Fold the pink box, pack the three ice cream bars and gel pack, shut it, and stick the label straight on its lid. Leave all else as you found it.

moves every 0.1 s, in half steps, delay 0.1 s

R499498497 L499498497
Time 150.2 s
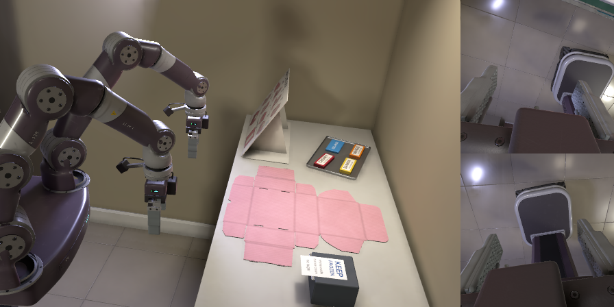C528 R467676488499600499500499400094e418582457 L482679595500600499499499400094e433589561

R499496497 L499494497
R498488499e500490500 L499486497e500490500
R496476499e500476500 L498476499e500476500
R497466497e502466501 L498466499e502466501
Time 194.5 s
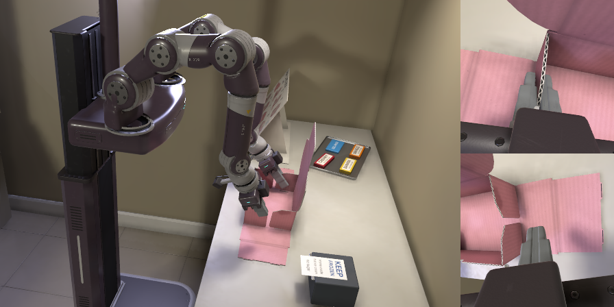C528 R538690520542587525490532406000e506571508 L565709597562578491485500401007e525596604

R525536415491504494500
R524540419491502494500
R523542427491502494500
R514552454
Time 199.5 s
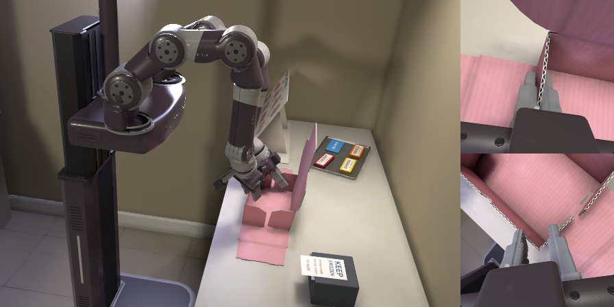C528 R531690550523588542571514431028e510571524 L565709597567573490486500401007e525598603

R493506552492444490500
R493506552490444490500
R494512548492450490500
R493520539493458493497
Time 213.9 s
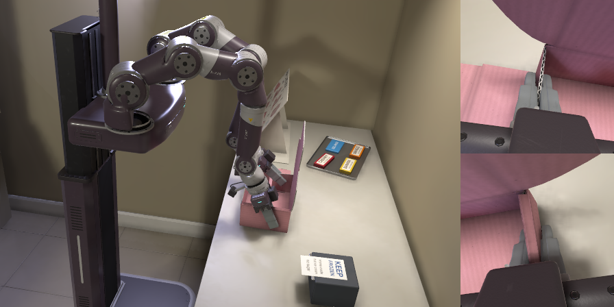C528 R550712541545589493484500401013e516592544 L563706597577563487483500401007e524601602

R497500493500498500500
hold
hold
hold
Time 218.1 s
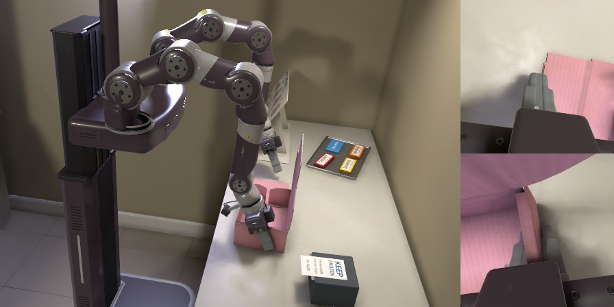C528 R545713516543590493484500401013e515592521 L561707618541586470484474405000e529590635

hold
L498498498
hold
R501508496503500494500 L498502498
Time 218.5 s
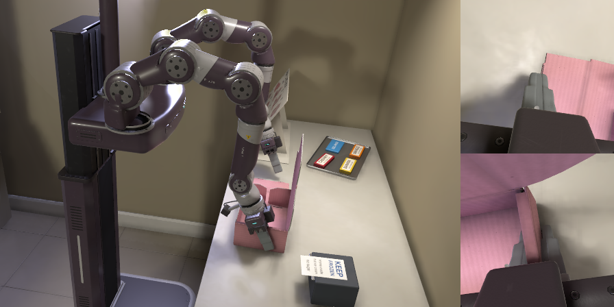C528 R545713516543590493484500401013e515592521 L561708618541586470484474405000e529590635

R501508496507500493500 L496510497
R501508494512500492500 L496516497500502500500
R501506494514498492500 L496516497
R501506496509498493500 L495516491
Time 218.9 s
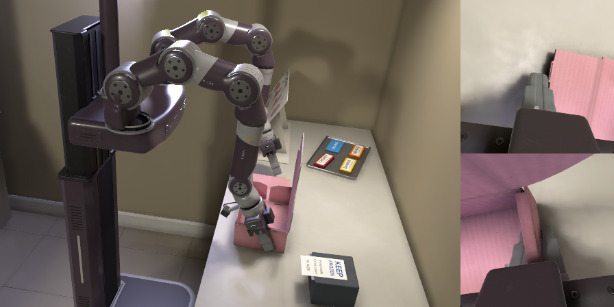C528 R545713516544590500483508402013e514592517 L561711618541586469484474405000e530593635

L494516475
R500508498497500495500 L492510464
R500508498489500496500 L492498462
R500508502487498496500 L491478458498500502500
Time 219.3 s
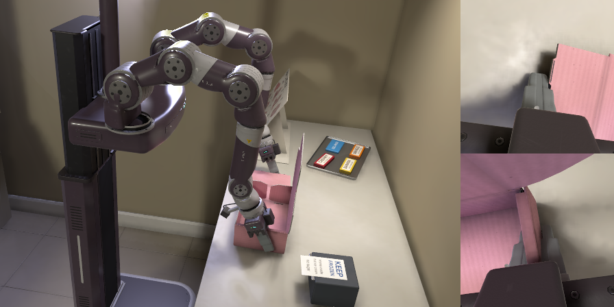C528 R545713515544590498483506402013e514592516 L560713613541586470484474405000e530595631

R501508506492498497500 L490454452491500503500
R499508504497500495500 L490438450490500500500
L491436448490500500500
L491440446491502503510
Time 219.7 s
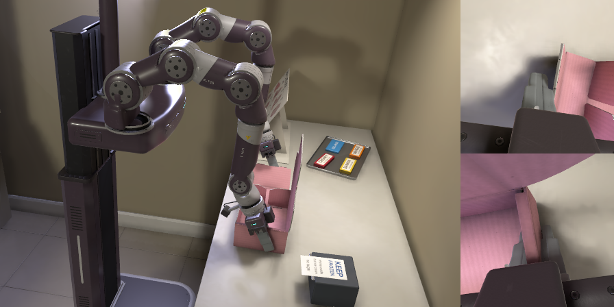C528 R545713516543590493484500401013e515592520 L558703603541585465484469406000e529587625

L491440444496502501507
L492446442498500500535
L491452437498500500500
L488468431498500502540
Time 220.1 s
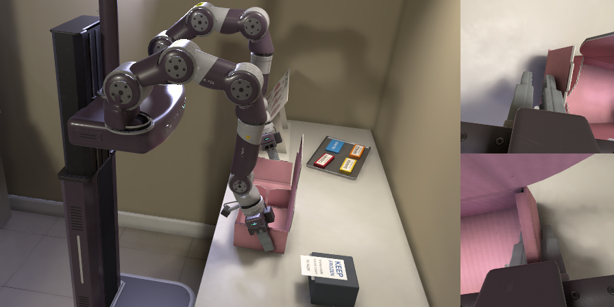C528 R545713516543590493484500401013e515592520 L556689589540584463484466407043e523573613

L486490427498502502532
L488510427496502499500
L488526431494500499500
L488534439496500501497
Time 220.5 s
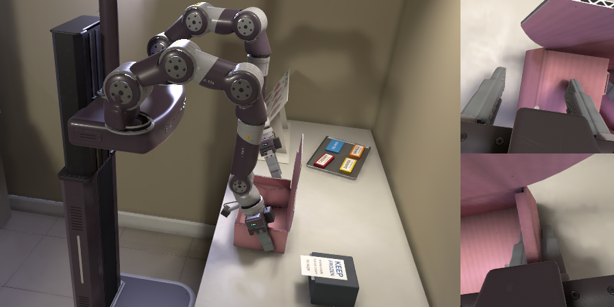C528 R545713516543590493484500401013e515592520 L553690575540583462484465408075e520573603

L490542454
L493542470509502497489
L495538491523502494500
L497542504534500494487
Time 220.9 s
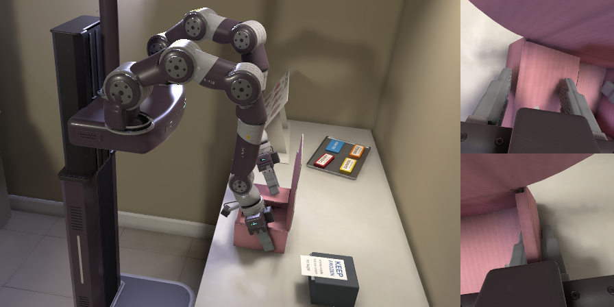C528 R545713516543590493484500401013e515592521 L552698567541584465484469406061e519581594

L500548510535500496500
L499548508529500497494
L498534510519500497500
L498522510511500498495
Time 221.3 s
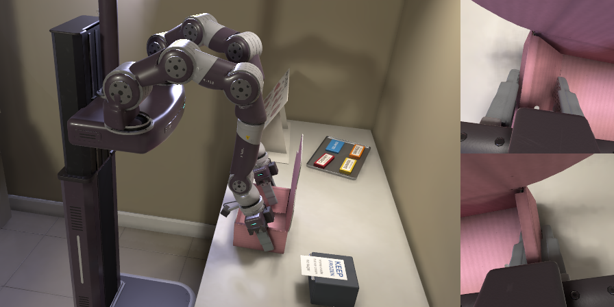C528 R544713516543590493484500401013e515592521 L552708568544589486483493402043e516589584

L500518510506500499500
L502516513506500499488
L503510517508500499500
L503508519508500499490
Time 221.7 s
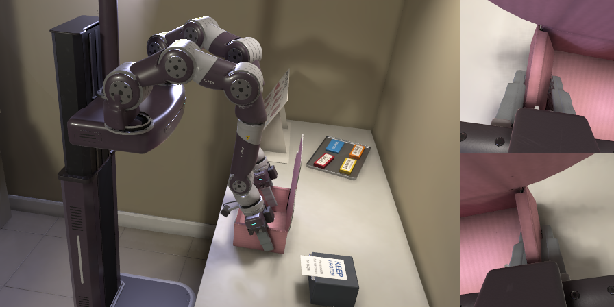C528 R544713516543590493484500401013e515592521 L552710570545589490482497402030e516591583

L504506523506498499490
L504506525506498499490
L503508521506498499490
L501508516506498499490
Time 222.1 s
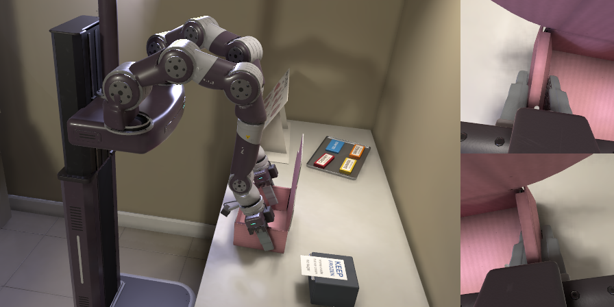C528 R545713516543590493484500401013e515592521 L553709572545589490483497402022e517591585

L500510514506500501490
L500510512506500501490
L500510512506498499491
L500510510506498499491
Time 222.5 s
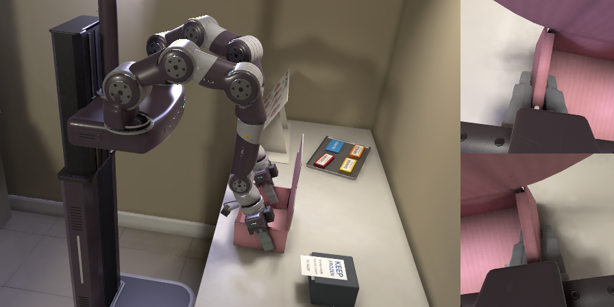C528 R545713516543590493484500401013e515592521 L553709572544589490483497402017e517591585

L498510510506500499492
L498510510506500499492
hold
hold
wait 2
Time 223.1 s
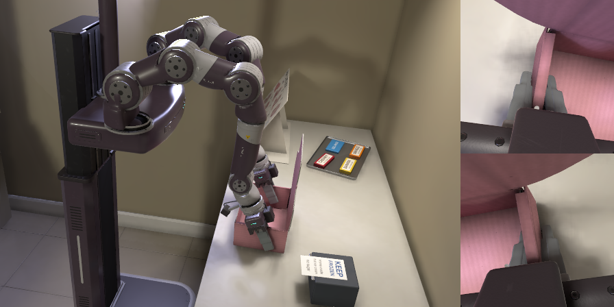C528 R545713516543590493484500401013e515592521 L553709572545589490483498402016e517591585

L500512510504500501504
L500512510504500501510
L500514510504500501504
L503504505502500498487
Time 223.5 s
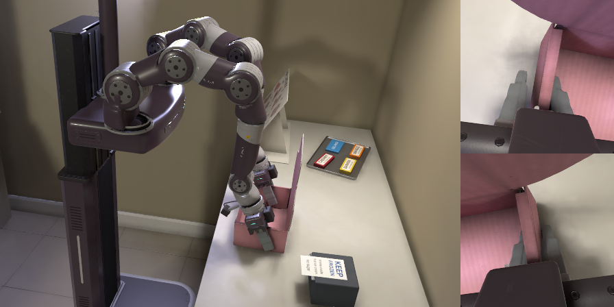C528 R545713516543590493483500401013e515592521 L553711573544589491483499402024e518592585

hold
L498500510502500498492
hold
L501498508500500500493
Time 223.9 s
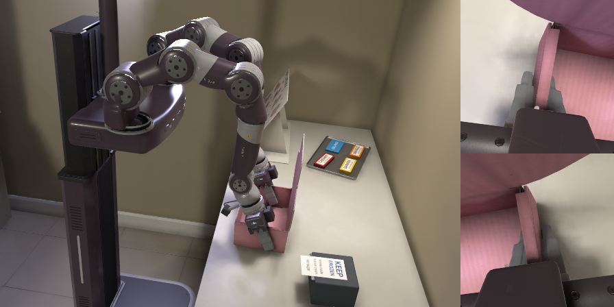C528 R545713517543590493483500401013e515592521 L553711573545589492483500402013e517592584

L501496508500500500493
L500494510500498500493
hold
hold
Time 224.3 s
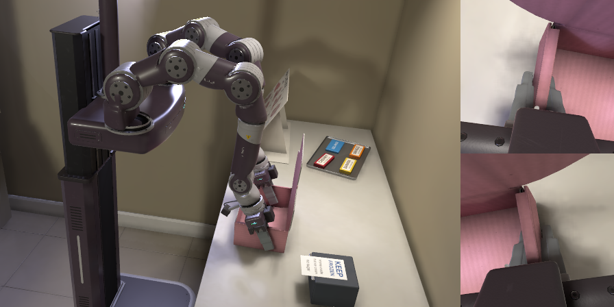C528 R545713517543590493484500401013e515592521 L553711573545589493483501401013e517592584

L501498508
hold
L501498508498500500507
L499504504
L500512502
L498516500
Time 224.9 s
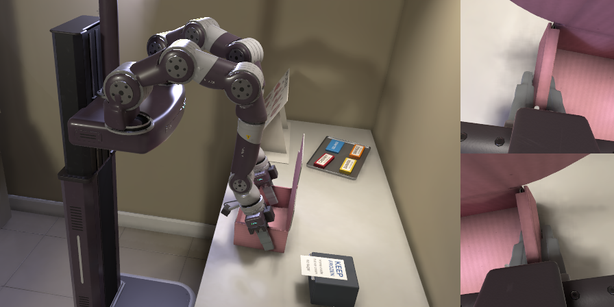C528 R545713517543590493484500401013e515592521 L553711573545589492483500401014e517592584

L498520500
L498522500500500500507
L498524500
L498524500
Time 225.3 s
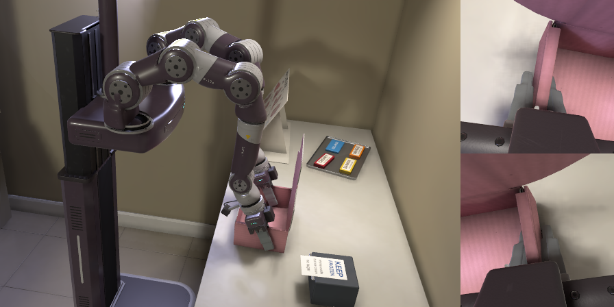C528 R545713517542590493484500401013e515592521 L553712573544589492483500402014e518593584

L500524498
hold
hold
hold
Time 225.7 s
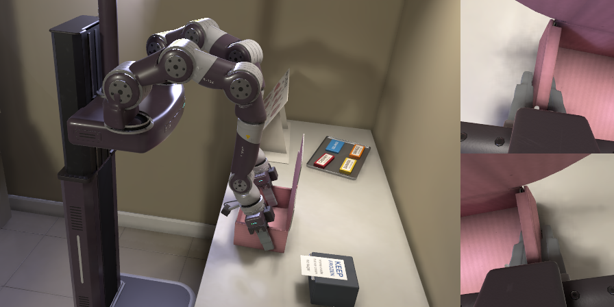C528 R545713517542590493484500401013e515592521 L553713573543590492483500401014e518593584

R502502498500500500500 L502500498500500500500
hold
L503500496
hold
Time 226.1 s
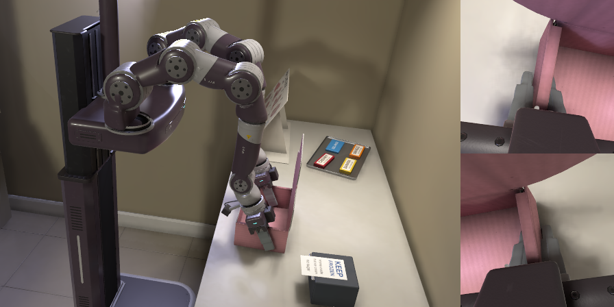C528 R545713516542590493483500401013e515592521 L553713572542591493483500402014e518593584

hold
R498498502500500500500 L498498502500500500500
hold
hold
hold
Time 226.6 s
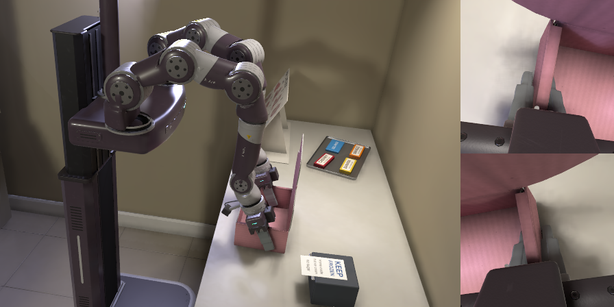C528 R545713516542591493483500401013e515592521 L553713573541591493483500402014e518593584

R500498502500500500519 L498510500499500496518
R496494501500500498500 L496516499497500493500
R482472501499498494500 L483490503
R467448504 L469458505
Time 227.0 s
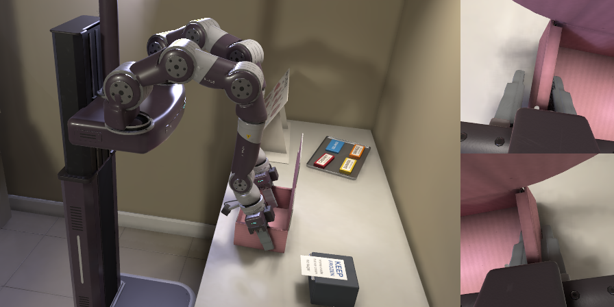C528 R544711516543590492483499401013e514590521 L552712573542590492482499402032e517592584

R456432507501498496500 L465430502498500502500
R454426506 L461424505498500512500
R459422505501500496500 L458428507498500526500
R464426506 L460438507498502536506
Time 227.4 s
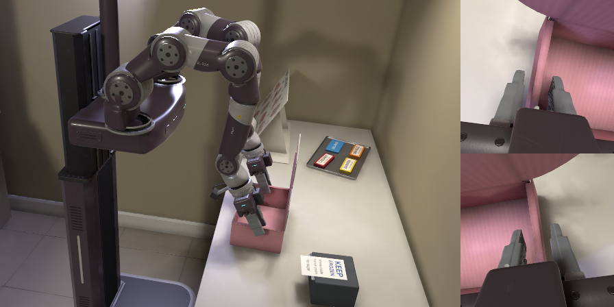C528 R536697517546589492484499401032e511579522 L545698573537592490483497402032e514580585

R473442505500500498500 L470450509500502533500
R479458504500500498503 L480460509504502523500
R483466503 L483466505505500517500
R484468501 L479470503503500517500
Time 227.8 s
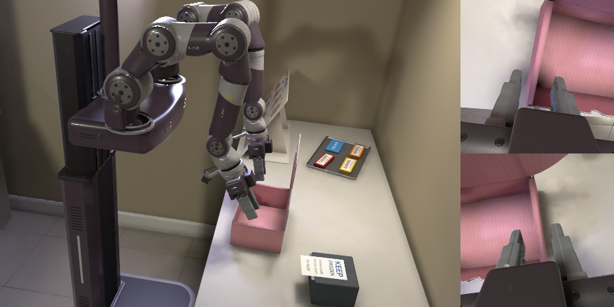C528 R530685518547588492484499401035e504566522 L539688575517598491482494402038e512566591

R486472502 L475466506505502519507
R489482502500500498500 L467446513514500525500
L465434516520498526500
L478456510514500515500
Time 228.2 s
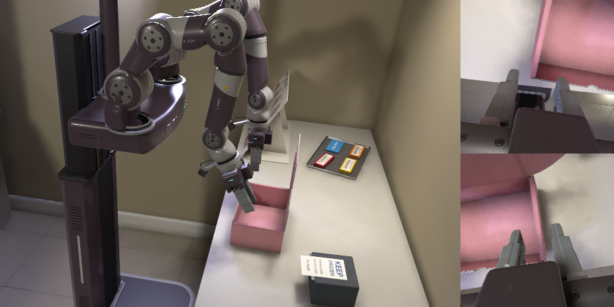C528 R528681518548587492484500401035e501561523 L533678576502600498483498401045e511558591

L491484505
L498498502502500502500
hold
hold
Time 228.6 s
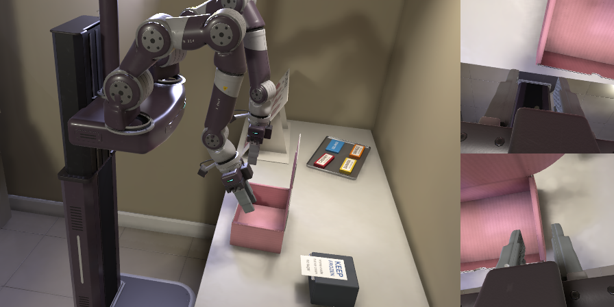C528 R528681518548587492484500401035e501561522 L531675577497600502483502401045e509554592

R498498502
hold
L497498504
R496498499 L497498504
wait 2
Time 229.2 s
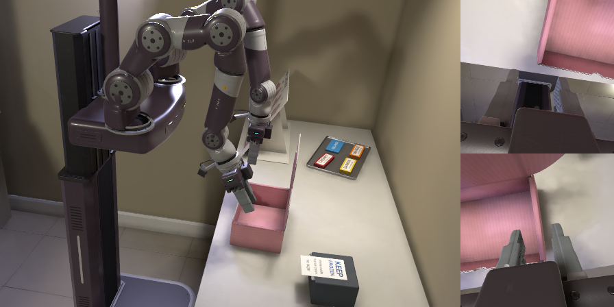C528 R528681518548587492484500401035e501561522 L531675577497600502483502401045e509554592

L498500502
B499500498
B498502493
B496505486
B493508479
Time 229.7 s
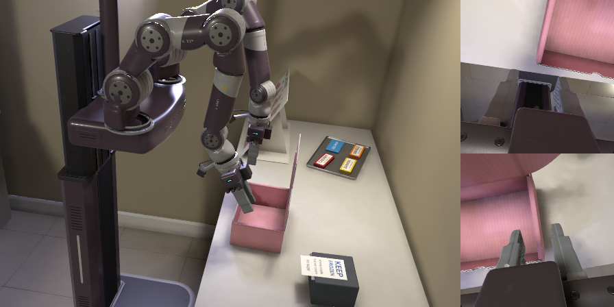C528 R527681517548587492483500401035e500561522 L531675577497600502482502402045e508554592

B491511473
B489513467
B487515460
L498498502 B485517454
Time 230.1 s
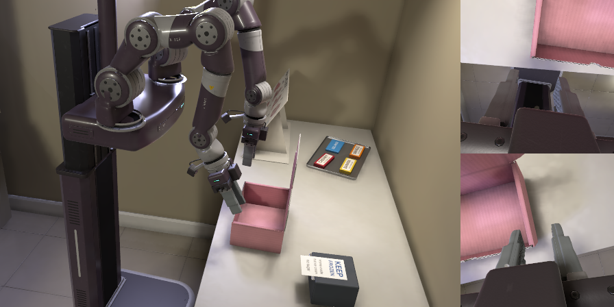C528 R518681515547587488475500403035e492561522 L527675574497600502474502403045e506554591

B483520448
B482522443
B481524438
B479526433
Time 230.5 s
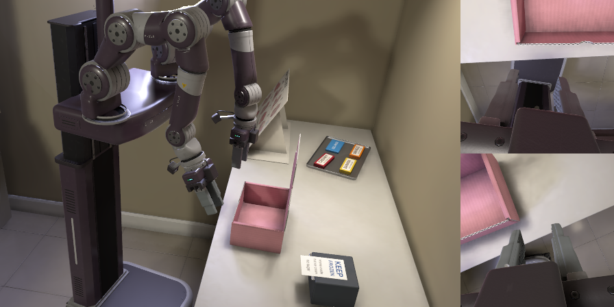C528 R501681512545587481460500408035e476561523 L519675569498600503460502409045e501554589

B478527430
B477529426
B476530424
B475531421
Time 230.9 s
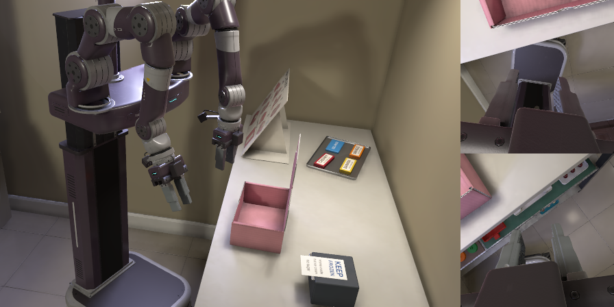C528 R477681513539587472442500419035e456561529 L507675565498600503441502419045e494554588

B475531418
B475532418
R501498502 B474533417
B474533417
